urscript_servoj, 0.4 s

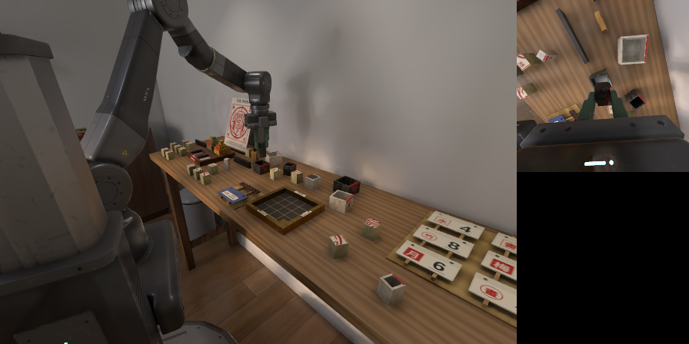R joints 54 43 71 1 66 -51, 345 -493 114, 0 1 -100, -5 -100 -1, 27. Torso joints 404. Base. Camera -484 -179 396, 86 -31 -41, -36 -93 -6
servoj([0.9345, 0.7511, 1.2420, 0.0093, 1.1522, -0.8834])
rq_move(192)
set_torso([0.404])
set_base([0.000, 0.000, 0.0000])

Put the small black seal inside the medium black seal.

servoj([1.0455, 0.8166, 1.1212, 0.0001, 1.2000, -1.5092])
rq_move(254)
